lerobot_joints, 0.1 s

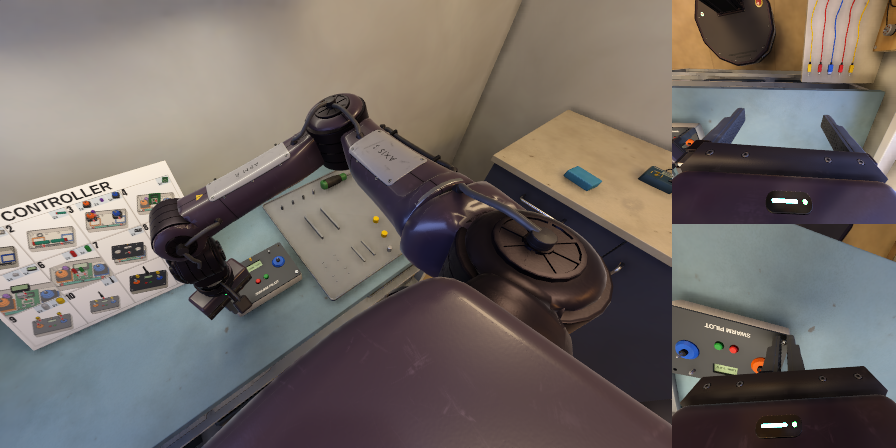R joints 85 23 -105 97 -74 -7 153, 435 -60 49, 0 0 -100, -18 98 0, 8. L joints 150 67 -139 136 -81 19 137, 337 280 232, 0 0 -100, 24 97 0, 110. Torso joints 765. Base. Head -46 52. Camera 108 -53 649, 43 -45 -78, -72 -70 0
{"right_j1.pos": 85.0, "right_j2.pos": 22.6, "right_j3.pos": -104.8, "right_j4.pos": 96.7, "right_j5.pos": -73.9, "right_j6.pos": -6.6, "right_j7.pos": 153.2, "right_grip.pos": 7, "left_j1.pos": 149.9, "left_j2.pos": 67.4, "left_j3.pos": -139.5, "left_j4.pos": 136.4, "left_j5.pos": -81.2, "left_j6.pos": 19.2, "left_j7.pos": 137.1, "left_grip.pos": 100, "t1.pos": 764.6, "forward.pos": 0.0, "left.pos": 0.0, "turn_left.pos": 0.0, "pan.pos": -45.8, "tilt.pos": 51.6}

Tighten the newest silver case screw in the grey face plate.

{"right_j1.pos": 84.9, "right_j2.pos": 22.5, "right_j3.pos": -104.9, "right_j4.pos": 96.5, "right_j5.pos": -73.9, "right_j6.pos": -6.5, "right_j7.pos": 153.1, "right_grip.pos": 21, "left_j1.pos": 149.9, "left_j2.pos": 67.4, "left_j3.pos": -139.5, "left_j4.pos": 136.3, "left_j5.pos": -81.2, "left_j6.pos": 19.2, "left_j7.pos": 137.1, "left_grip.pos": 100, "t1.pos": 764.6, "forward.pos": 0.0, "left.pos": -0.1, "turn_left.pos": 0.0, "pan.pos": -45.8, "tilt.pos": 51.6}
